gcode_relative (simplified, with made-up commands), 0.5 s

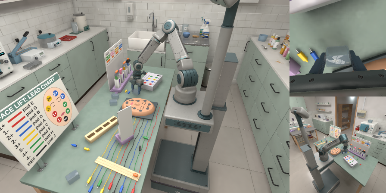R 456 -103 36, 6 15 -99, -93 37 0, 56. Base. Camera 61 1022 831, 22 -78 -58, -96 -27 -1

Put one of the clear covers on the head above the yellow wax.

G91 G1 X42.8 Y-54.9 Z87.1 A0.3 B0.1 C-17.1 S46.1
